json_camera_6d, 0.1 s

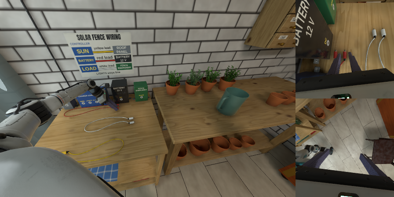R 558 242 66, 0 79 61, 87 30 -39, 128. L -252 71 783, 43 60 67, 37 57 -74, 31. Base. Head 30 38. Camera 1353, 0 -79 -61
{"right": {"position": [0.558, 0.242, 0.066], "rotation": [0.497, -0.531, 0.686, 0.868, 0.304, -0.394], "gripper": 0.128}, "left": {"position": [-0.252, 0.071, 0.783], "rotation": [0.825, -0.565, -0.023, 0.367, 0.566, -0.739], "gripper": 0.031}, "base": [0.000, 0.000, 0.000], "head": [0.521, 0.658]}

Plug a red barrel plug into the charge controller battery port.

{"right": {"position": [0.558, 0.242, 0.066], "rotation": [0.497, -0.531, 0.686, 0.868, 0.304, -0.394], "gripper": 0.128}, "left": {"position": [-0.252, 0.071, 0.782], "rotation": [0.829, -0.559, -0.019, 0.367, 0.568, -0.737], "gripper": 0.000}, "base": [0.000, 0.000, 0.000], "head": [0.519, 0.659]}
